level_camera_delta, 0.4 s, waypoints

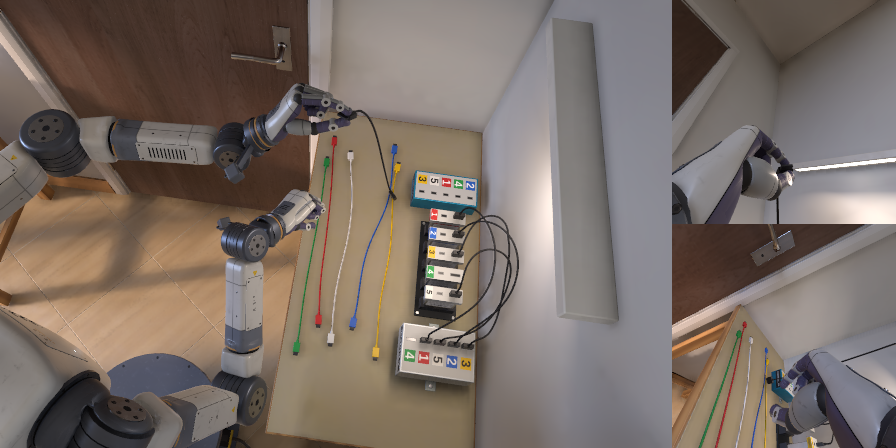R -7 1060 485, 56 82 10, 33 -33 89, 14, tips 15 26 125, 15 67 125, 7 44 74, -10 40 66, -22 39 59. L 41 721 515, 99 1 -13, -6 92 -39, 0, tips 15 -41 124, 16 -60 125, 7 -45 63, -10 -43 56, -22 -42 51. Base. Camera 2000, 4 91 40, 100 -4 0

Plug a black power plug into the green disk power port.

R496506500498501499501t500500500i500500500m500500500r500500500l500500500 L505493497494500498500t501493498i502509497m500500500r500501500l501501501 B500500500
